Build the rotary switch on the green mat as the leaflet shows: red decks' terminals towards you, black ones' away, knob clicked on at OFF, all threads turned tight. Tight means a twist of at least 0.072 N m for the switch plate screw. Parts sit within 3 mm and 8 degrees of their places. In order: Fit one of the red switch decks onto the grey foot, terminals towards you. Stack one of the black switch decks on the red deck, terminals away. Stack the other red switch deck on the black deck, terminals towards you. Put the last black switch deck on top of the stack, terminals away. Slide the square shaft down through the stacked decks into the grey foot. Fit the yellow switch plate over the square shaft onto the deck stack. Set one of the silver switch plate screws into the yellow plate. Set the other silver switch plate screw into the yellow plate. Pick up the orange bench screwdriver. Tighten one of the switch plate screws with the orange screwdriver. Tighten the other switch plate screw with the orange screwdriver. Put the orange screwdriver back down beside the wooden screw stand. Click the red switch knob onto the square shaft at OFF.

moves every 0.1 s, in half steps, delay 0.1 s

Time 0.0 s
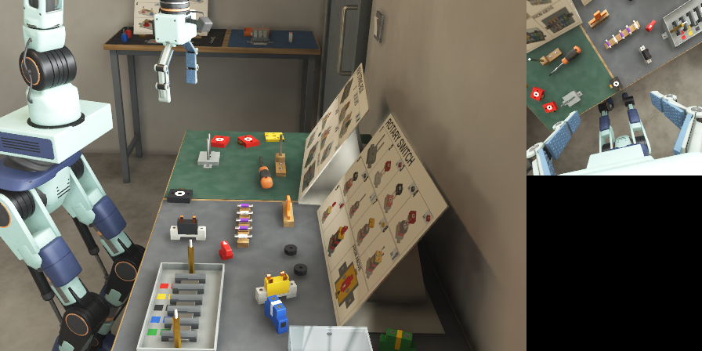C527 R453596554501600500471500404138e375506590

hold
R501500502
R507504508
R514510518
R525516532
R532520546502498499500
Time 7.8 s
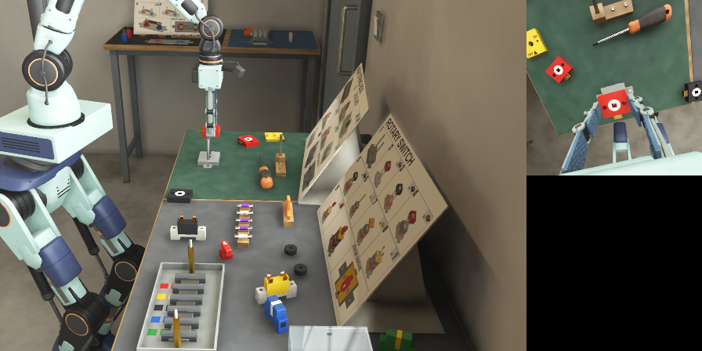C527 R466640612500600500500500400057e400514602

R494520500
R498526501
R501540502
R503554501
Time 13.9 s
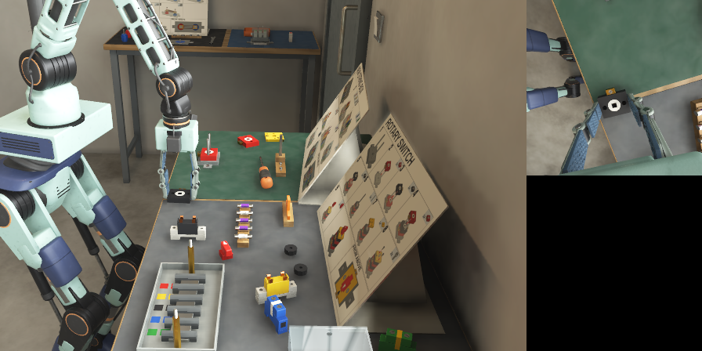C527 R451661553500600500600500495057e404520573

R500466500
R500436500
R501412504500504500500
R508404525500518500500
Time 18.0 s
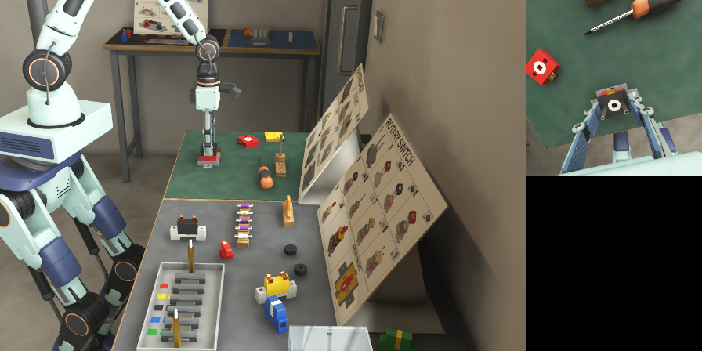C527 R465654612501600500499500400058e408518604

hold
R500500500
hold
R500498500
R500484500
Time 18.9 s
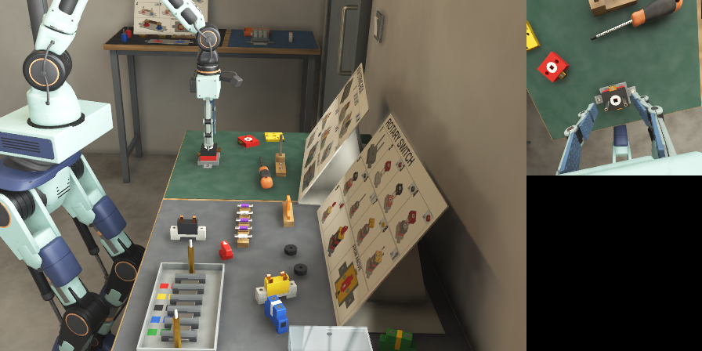C527 R466641614501600500503500400075e400514603

R559452569501470502500
R572478586501462502500
R574496589500460500500
R574506589499460498500
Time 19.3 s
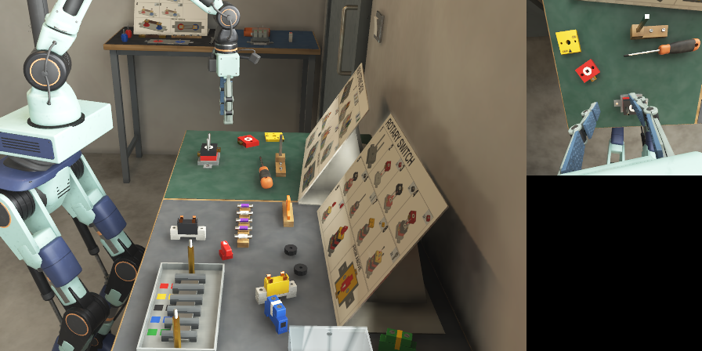C527 R478634628500600500525500403066e405517606

R571516586499460498500
R555548564500470500500
R535574543502482499500
R517570520501492497500
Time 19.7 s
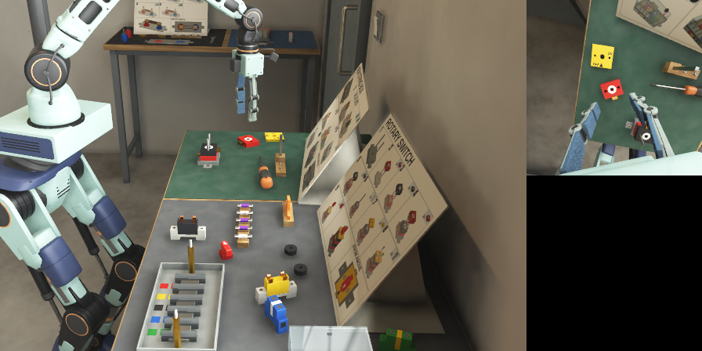C527 R492642644499600499548500412066e420528614

R504546505
R499524498
R499508498502500499500
hold
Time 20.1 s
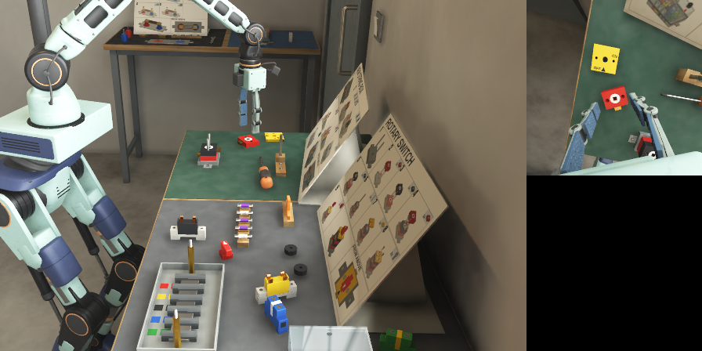C527 R493650645500600500550500414066e425534616

hold
R500510500
R499524498
R497536497500502500500
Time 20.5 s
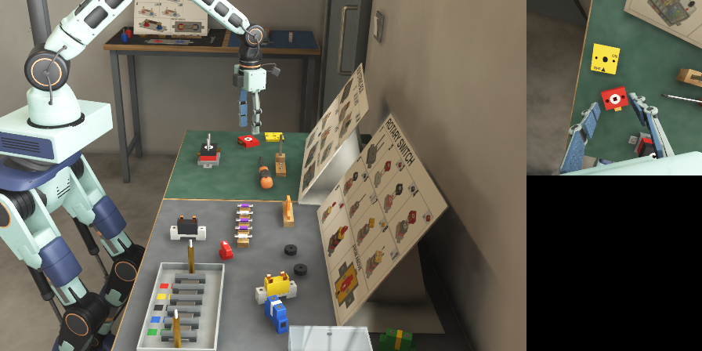C527 R493653645500600500550500414066e426535616

R497540497
R499536498
R500526500
R500514500
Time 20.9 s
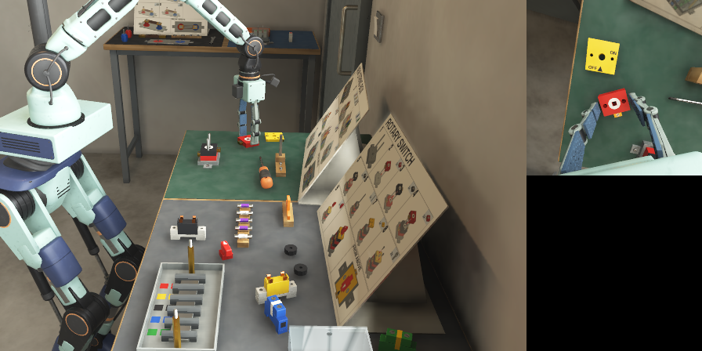C527 R493660645500600500550500413066e428538616

R500504500
hold
R500500500500500500460
R500500500500500500460
R500500500500500500460
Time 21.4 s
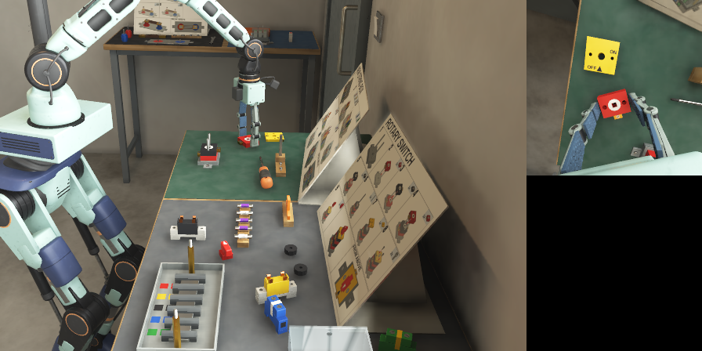C527 R493661645500600500550500413066e429538616

R500500500500500500460
R500500500500500500490
R500500500500500500490
R500500500500500500490
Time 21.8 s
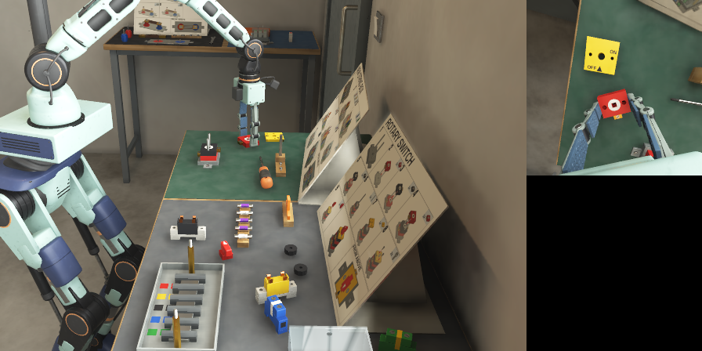C527 R493661645500600500550500413057e429538616

hold
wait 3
R500486500
R500466500
R500438500
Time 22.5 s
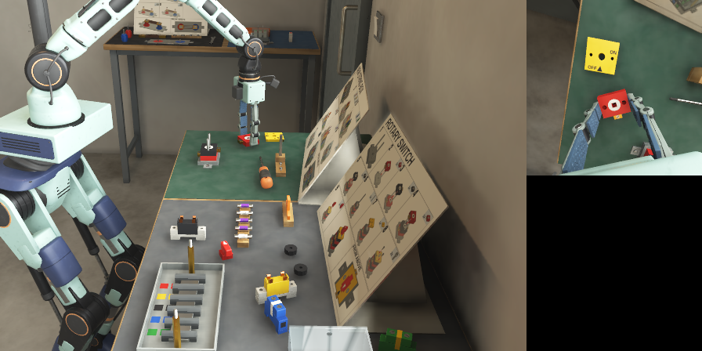C527 R493658645501600500550500413057e427536616

R497416497500502500500
R488408483500508500500
R477412463500516500500
R461438439501528502500
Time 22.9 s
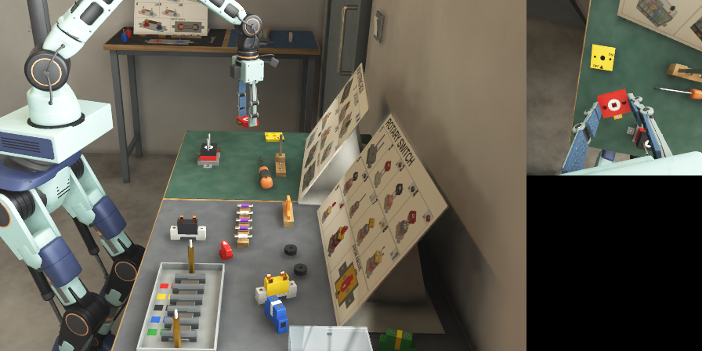C527 R490639641501600500544500410057e418527612

R449466422499536503500
R443488411499540503500
R443496411501540502500
R447500416500538500500
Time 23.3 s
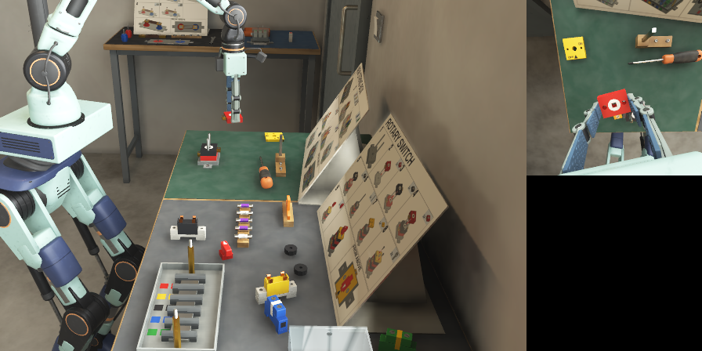C527 R478635623501600501517501401057e406517605

R453502427498534501500
R468512454499520503500
R487520479499510503500
R497516492
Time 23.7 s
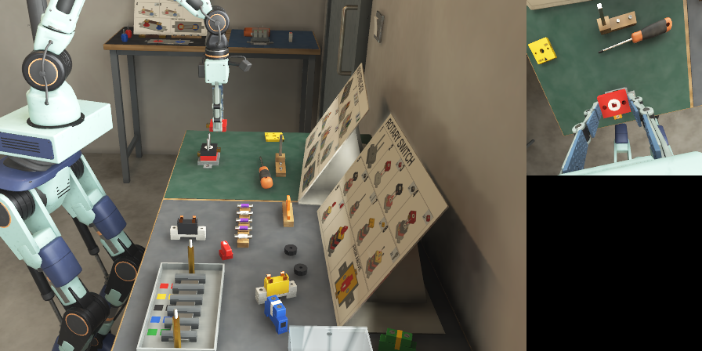C527 R471636612501600501500501400057e401514602

hold
hold
hold
R492502501
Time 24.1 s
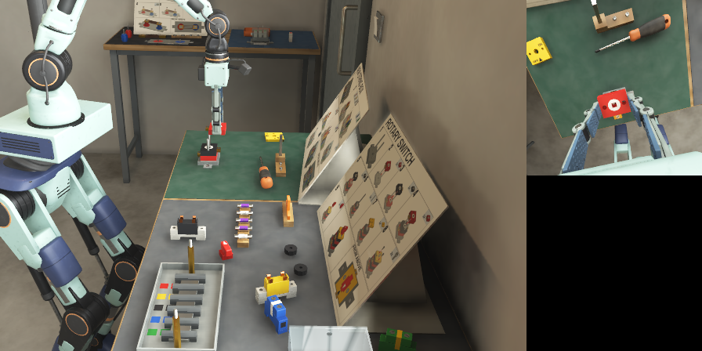C527 R471638612500600500499500400057e402515602

R482506502
R477508501
R477508499
R481510500
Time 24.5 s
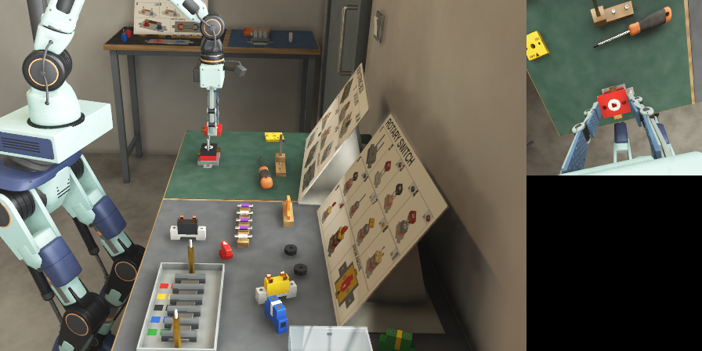C527 R467639612500600500499500400057e400514602

R484512501
R492516501
R497522499
R499534498
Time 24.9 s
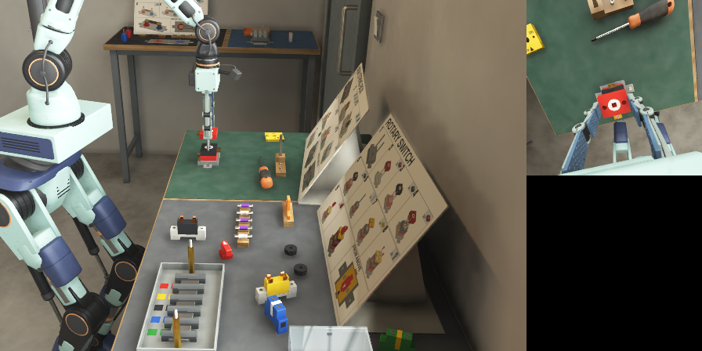C527 R465643612500600500499500400057e400514602

R500542500
R500538500
R500524500
R500510500
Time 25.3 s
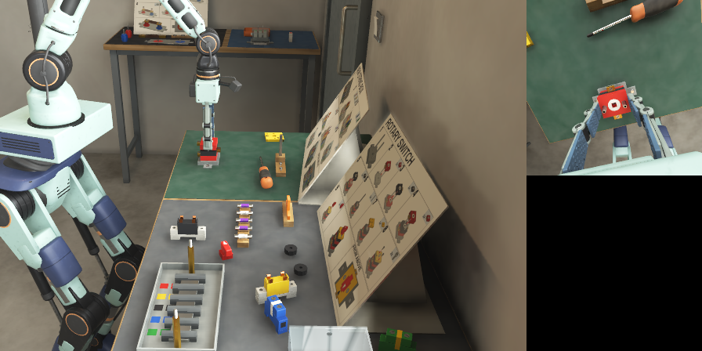C527 R465650612500600500499500400057e405516603

hold
hold
R500502500500498500519
hold
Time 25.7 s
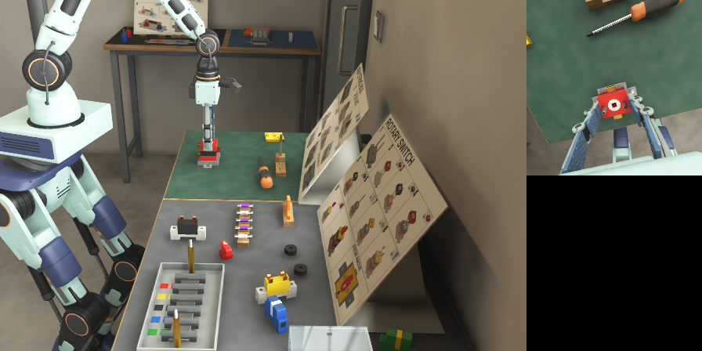C527 R465651612500600500500500400057e405517603

R500502500500500500500
hold
hold
hold
R500492500
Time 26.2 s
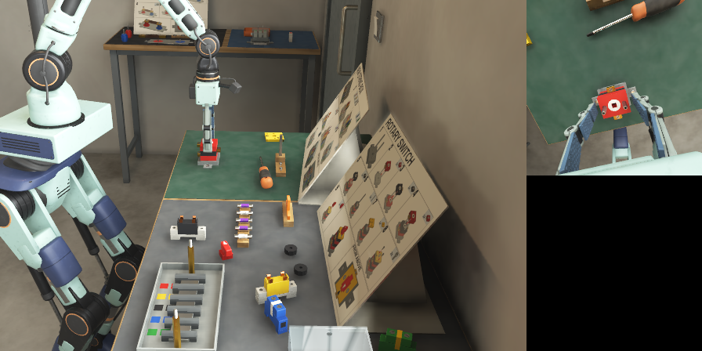C527 R465651612500600500500500400076e405517603

R500476500
R500452500
R500428500
R500424500
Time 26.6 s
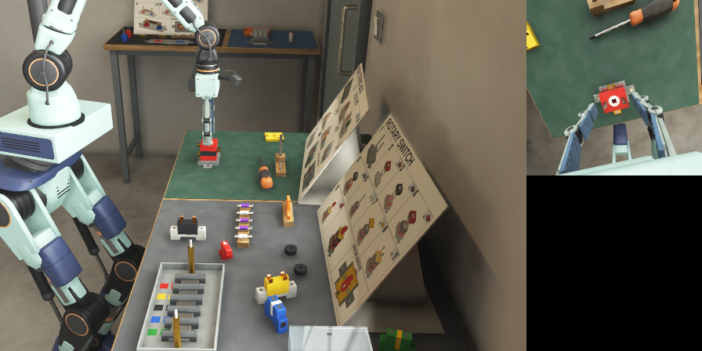C527 R465643612500600500500500400076e402515602

R500442500
R500468500
hold
R502498499
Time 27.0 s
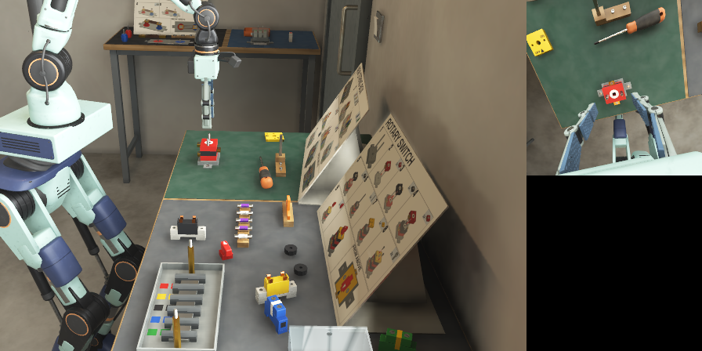C527 R464633612501600500500500400076e394511601

hold
R500500500
B500499500
B501496500
B503492500
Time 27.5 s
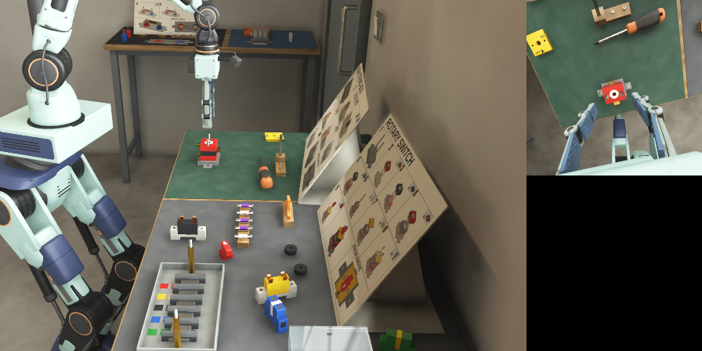C527 R465632612500600500500500400076e394511601

B504488500
B506484500
B507480500
B508476499
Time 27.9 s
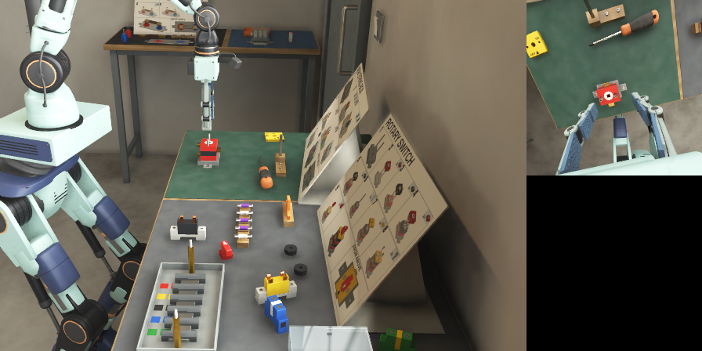C527 R465632607500600500500500400076e394511596

B508473499
B510471500
B511468500
B511466499
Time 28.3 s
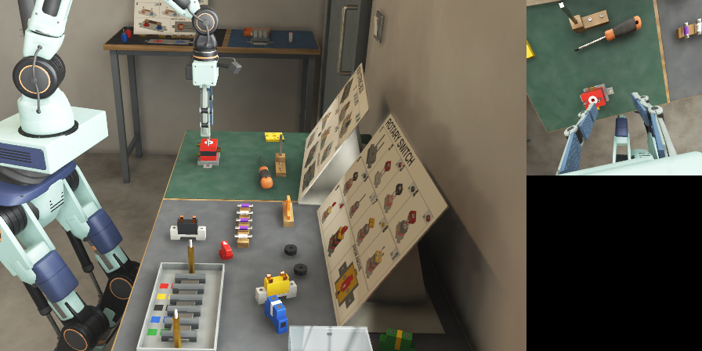C527 R465632594500600500500500400076e395511584

B512464499
B513463500
B513463500
B512462499
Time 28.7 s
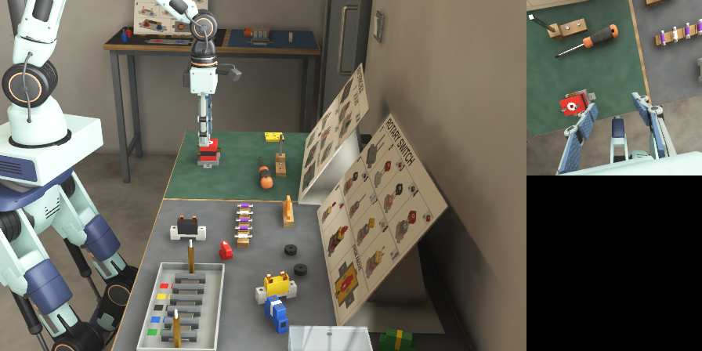C527 R466632578500600500500500400076e395511567

B512462499
B512463500
B512464500
B511466499
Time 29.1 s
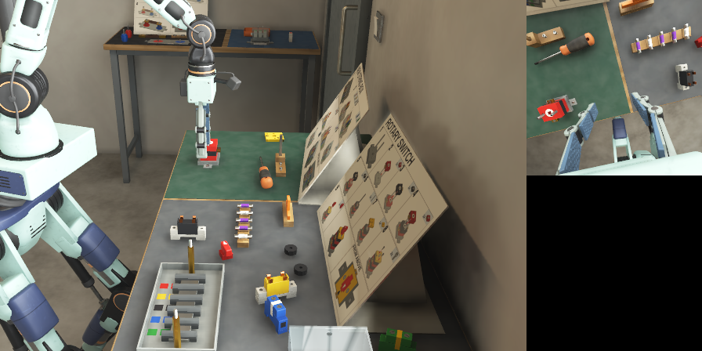C527 R466632560500600500499500400076e395511550

B511468499
B510470500
B509473500
B508476500
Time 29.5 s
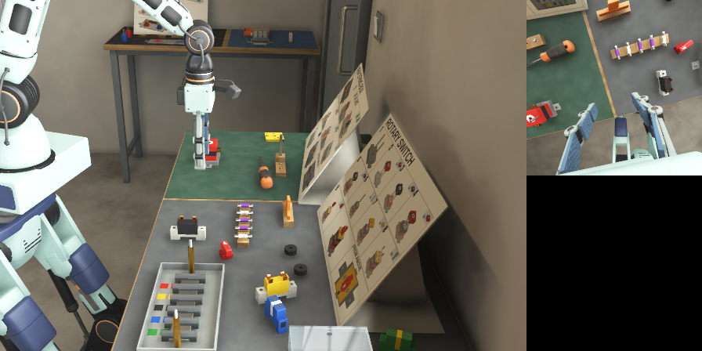C527 R466633545500600500499500400076e396511535

B507480500
B506484500
B504487499
B503491499
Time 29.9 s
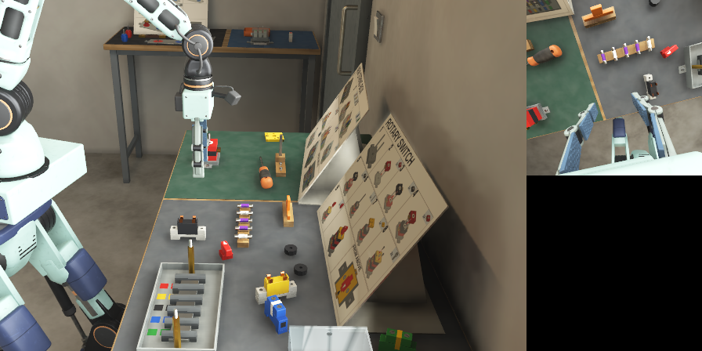C527 R467632535500600500499500400076e396511525

B502495500
hold
hold
hold
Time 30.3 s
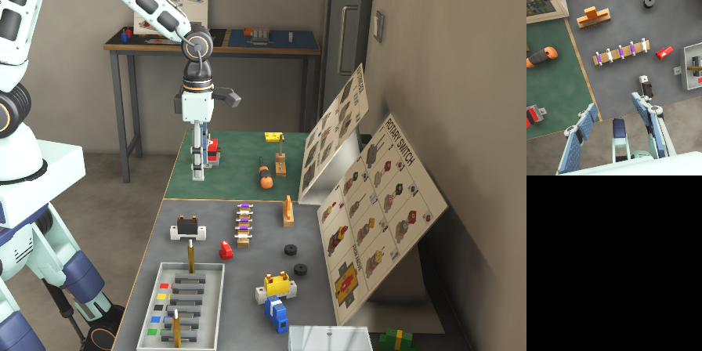C527 R467633532500600500499500400076e396511522

hold
hold
R501500485500504500490
R503500465500510500500
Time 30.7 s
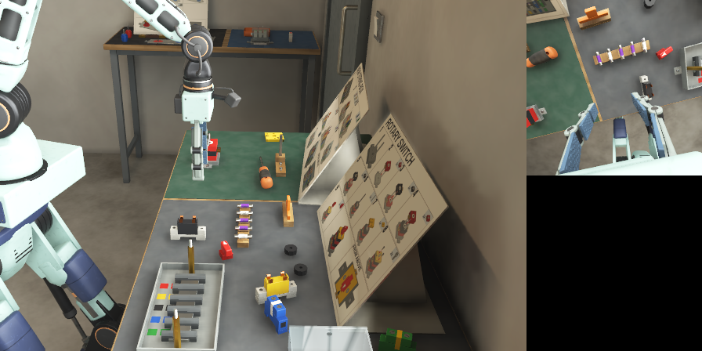C527 R467633531500600500498500400076e396511522

R507502432500520500500
R509502408500526500500
R510502391500530500500
R510502385500532500500
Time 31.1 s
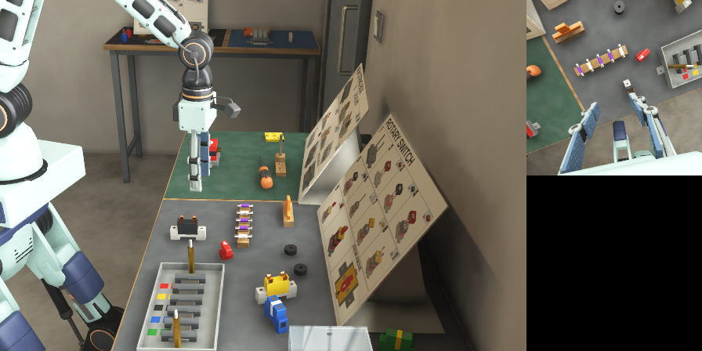C527 R469633513500600500480500402066e397512518

R512502384500534500500
R512502386500534500500
R512502384498532501500
R510502385498532501500
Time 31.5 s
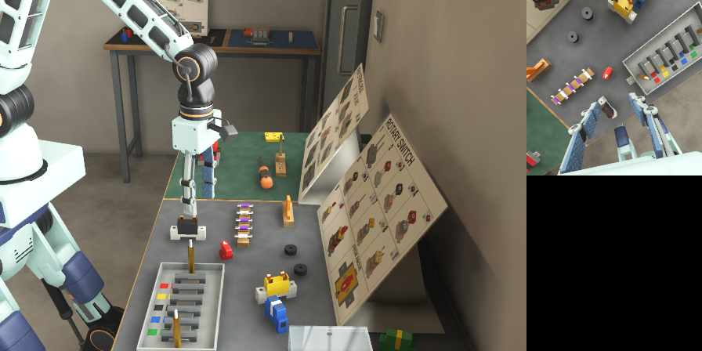C527 R471633487500600501456501410066e402514511

R510502385497532499500
R512502384497534499500
R512502386500534500500
R512502384500534500500
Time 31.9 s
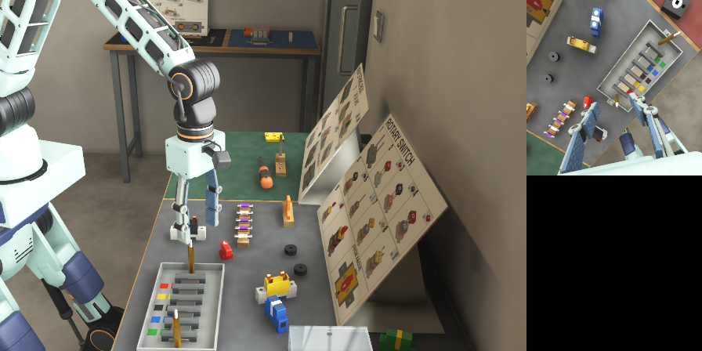C527 R473633465500600500437500422066e407518505

R509502383497532499500
R510502385497532499500
R512502386498532501500
R512502384498532501500
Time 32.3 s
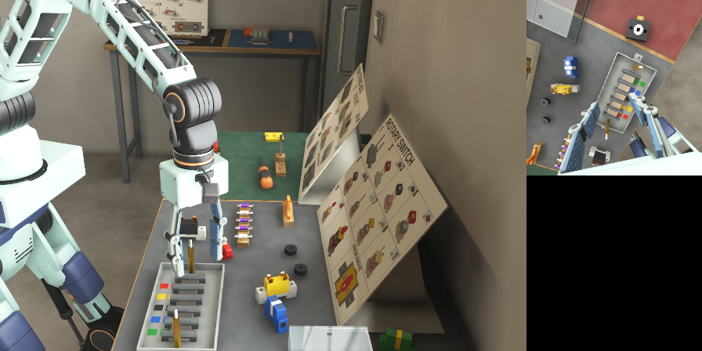C527 R475634437500600501418500442066e417528491

R511502382499534498500
R510504385499534498500
R512508384497532499500
R512518391497530499500
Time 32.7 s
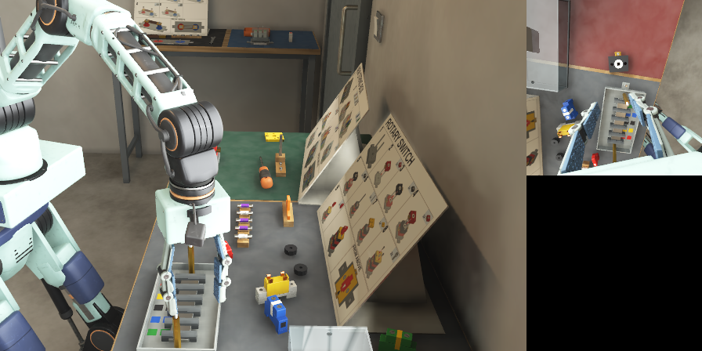C527 R477634414500600501407500462066e422538480

R508546417497524499500
R505574447499516498500
R504568475
R504548492497502499500
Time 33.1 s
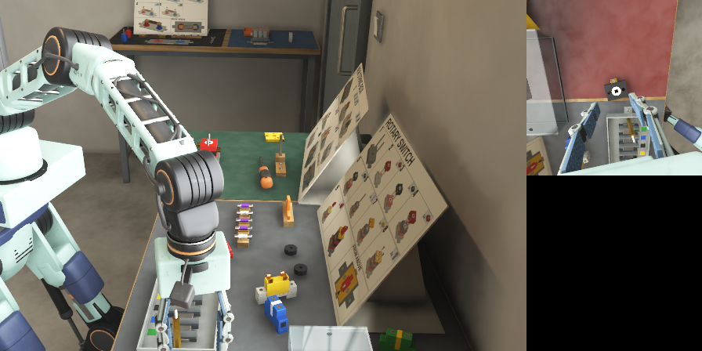C527 R478646399500600501403500477066e426555467

R502522499
hold
hold
hold
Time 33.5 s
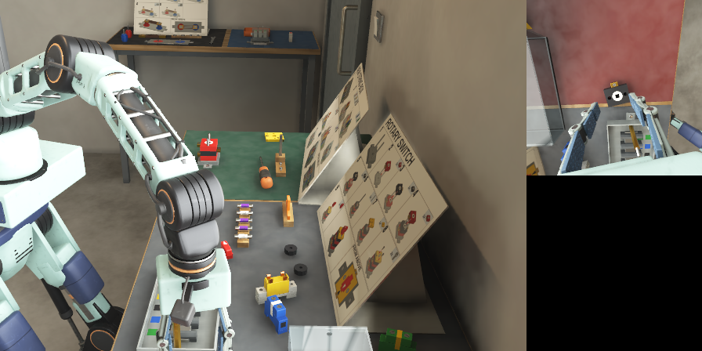C527 R478650398500600500403500477066e427558466

R497510499
R492524496
R490536495500502500500
R492540496
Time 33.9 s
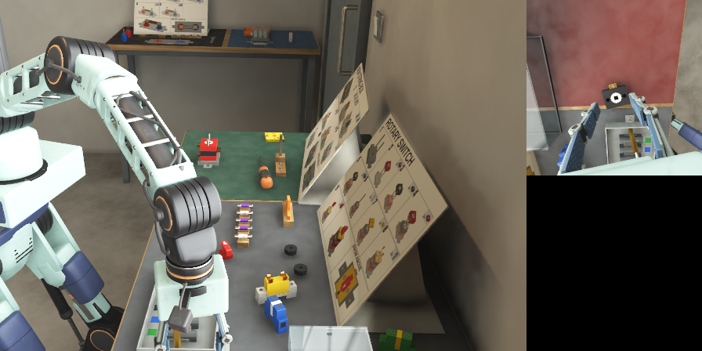C527 R477654397500600500403500478066e427559465

R497536497
R499528498
R500516500
hold
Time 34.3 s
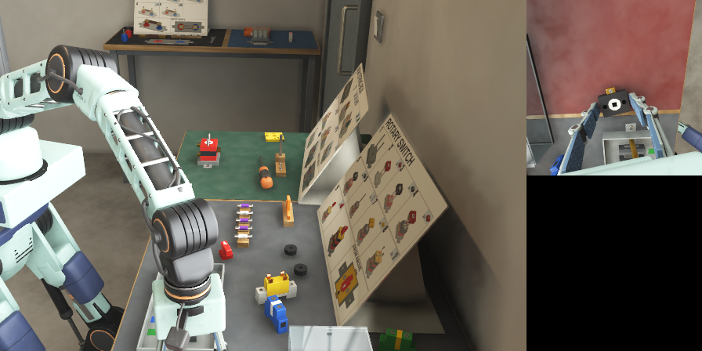C527 R476661397500600500402500478066e427562464

hold
R500498500500500500460
R500498500500500500460
R500498500500500500460
R500500500500500500460
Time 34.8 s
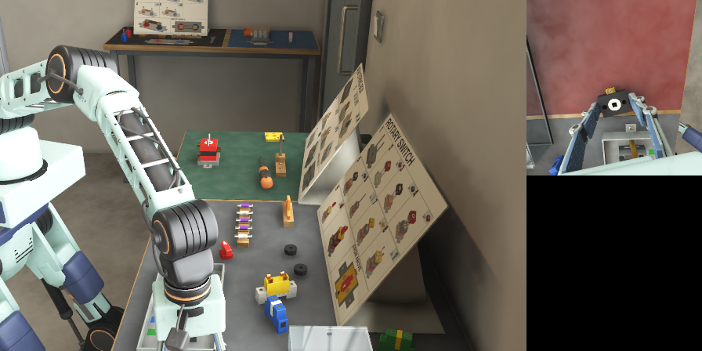C527 R476661397500600500402500478057e427562464

R500500500500500500490
R500500500500500500490
R500500500500500500490
hold
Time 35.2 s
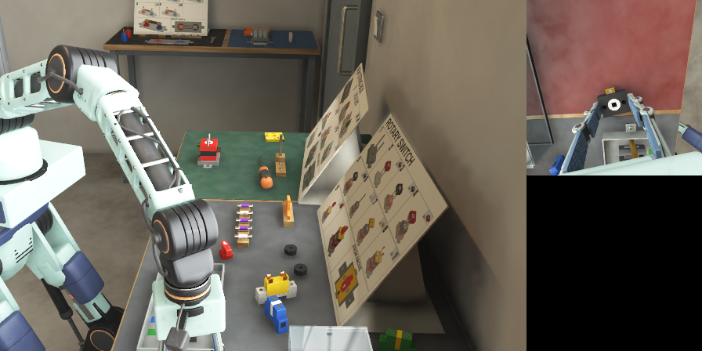C527 R476661397500600500402500478057e428562464

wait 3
R500484500
R500462500
R500430500
R501406502
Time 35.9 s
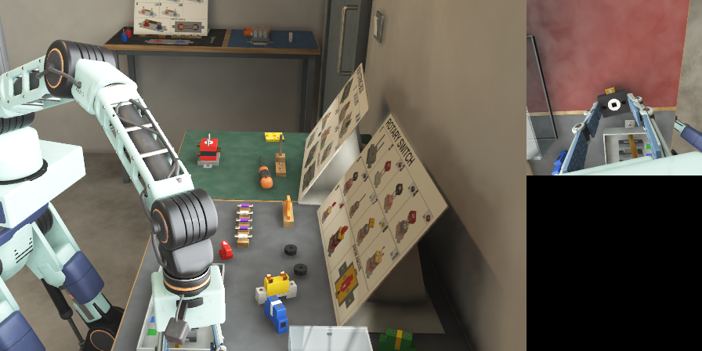C527 R476653397500600500402500478057e426558465

R500396519500496500500
R498404545500488500500
R496434577501480502500
R498466602501474502500
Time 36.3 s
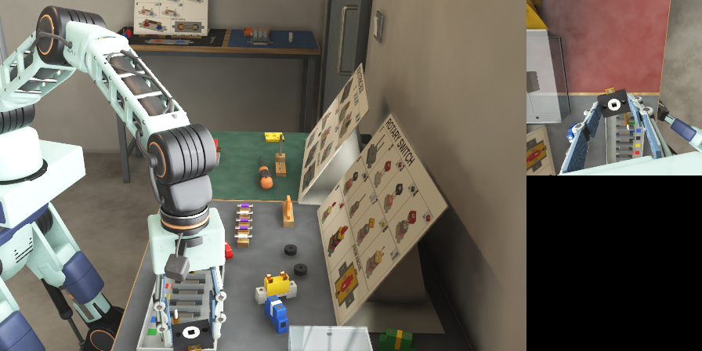C527 R476633406501600499405501470057e423543474

R498490613501470502500
R497496615503468501500e482440572
R494500614503470501500
R497500615501470502500
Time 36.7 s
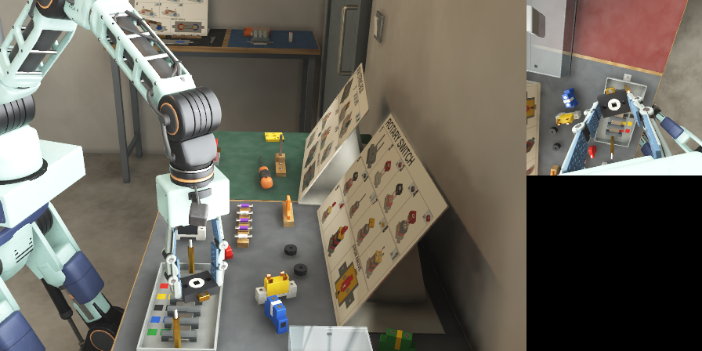C527 R476632431501600500414500449057e418529490

R497500615501470502500
R497498615503470501500
R495498618502470499500
R495500616500468500500
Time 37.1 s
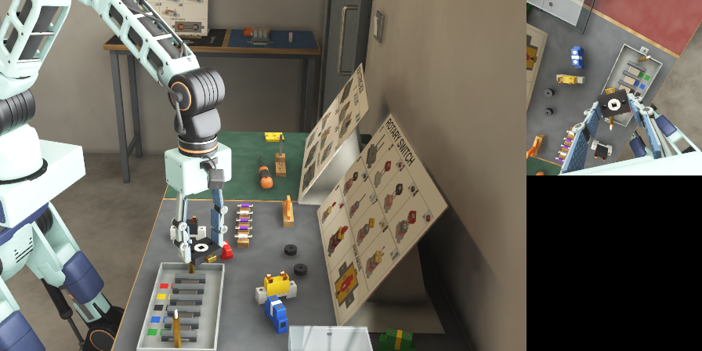C527 R475632457501600500428500431057e411520501

R497500617501468502500
R499500614503470501500
R497500615503470501500
R494498614500470500500
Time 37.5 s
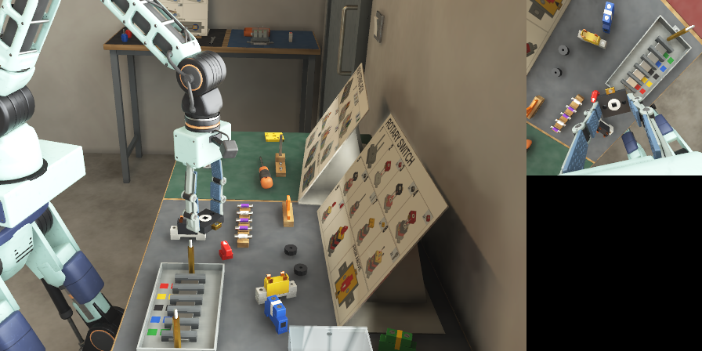C527 R475632479500600500444500417057e407517508

R497500615500470500500
R497502615503470501500
R497506615503470501500
R497506615502470499500
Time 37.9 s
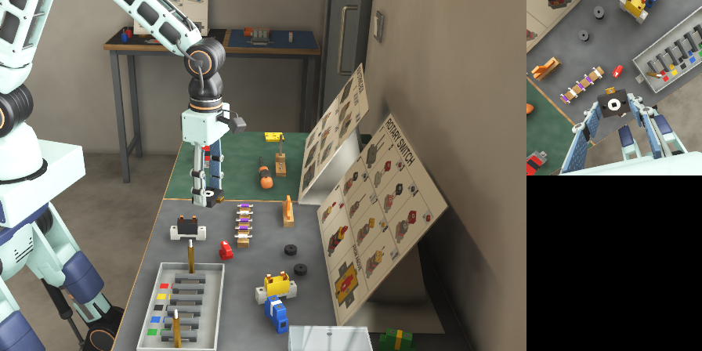C527 R474633507500600500467500406057e402513517

R497506615500470500500
R496506613500470500500
R497508611502470499500
R496508601502474499500
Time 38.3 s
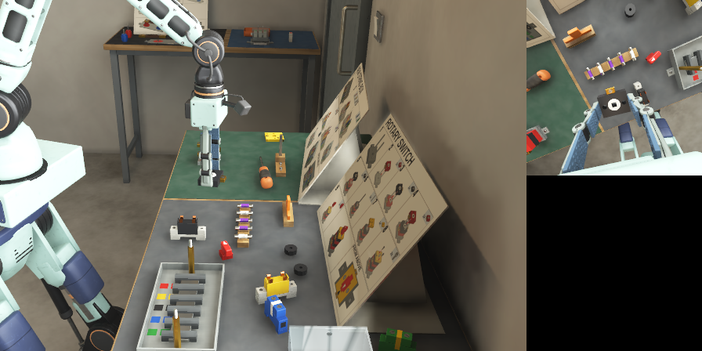C527 R473634529500600499487499401057e402513522

R498504575503480501500
R499502547503488501500
R500502519502494499500
hold
